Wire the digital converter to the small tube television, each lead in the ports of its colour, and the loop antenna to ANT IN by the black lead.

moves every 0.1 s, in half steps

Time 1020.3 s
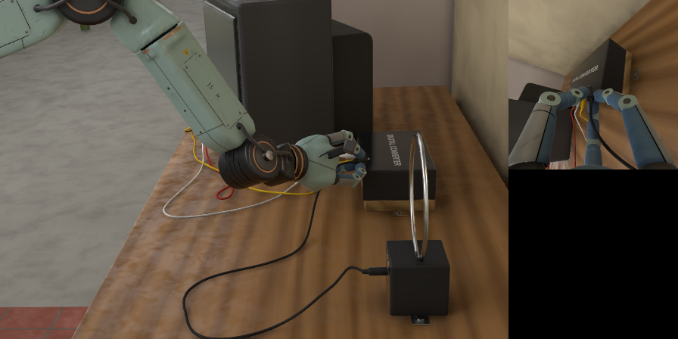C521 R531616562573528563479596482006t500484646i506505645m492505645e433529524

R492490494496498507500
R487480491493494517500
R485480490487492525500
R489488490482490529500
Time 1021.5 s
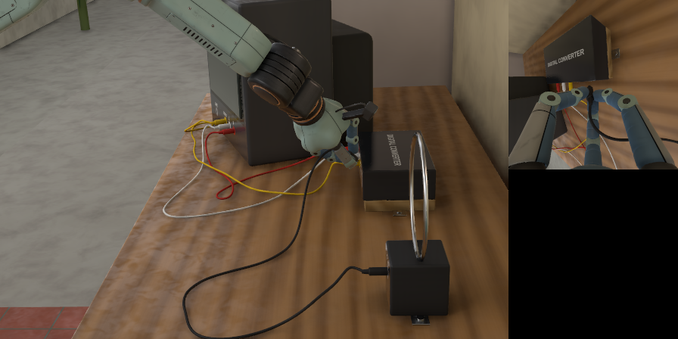C521 R527612560544574551443566452006t500484646i506504645m492504645e427517525

R495506504480510517500
R495506504478514511500
R495504504481522506500
R494502508485528499500
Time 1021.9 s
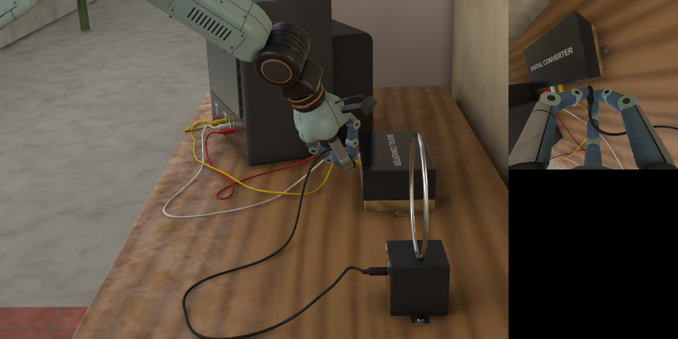C521 R526613560542584534432554450006t500484646i506504645m492504645e426516530

R492506511489532490500
R491510513496532482500
R492514511499530477500i486491491m514493492
R494520508501528476500
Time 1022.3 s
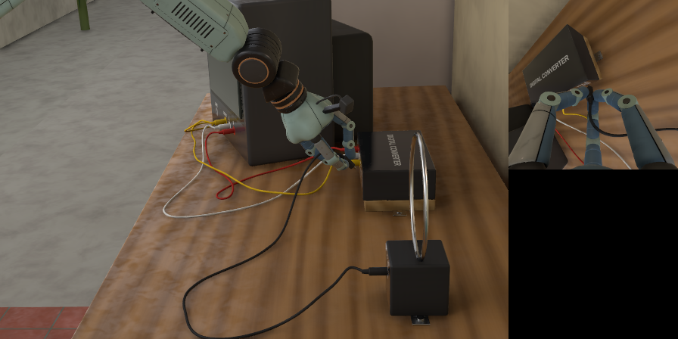C521 R525615562557580519429560464005t500484646i506504645m492504645e422512537

R495522506502528474500
R495524504503526472500
R497522505504522471500
R497522505505522469500
